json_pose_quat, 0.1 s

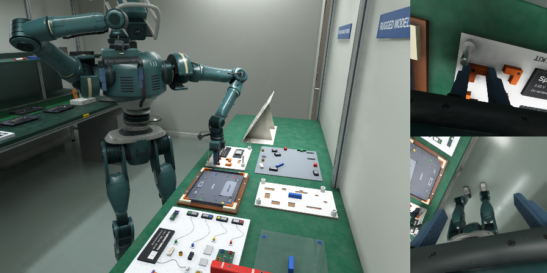R 392 -141 464, 0 0 -100, 0 -100 0, 110. L 218 337 22, 0 0 -100, -72 69 0, 27. Base. Camera 1384 -361 616, -83 45 -32, 48 88 0
{"right": {"position": [0.392, -0.141, 0.464], "rotation": [0.000, -1.000, 0.000, 0.000], "gripper": 0.110}, "left": {"position": [0.218, 0.337, 0.022], "rotation": [0.002, -0.391, 0.920, 0.001], "gripper": 0.027}, "base": [0.000, 0.000, 0.000]}

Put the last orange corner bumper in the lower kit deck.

{"left": {"position": [0.218, 0.338, 0.022], "rotation": [0.001, -0.391, 0.920, -0.001], "gripper": 0.000}}
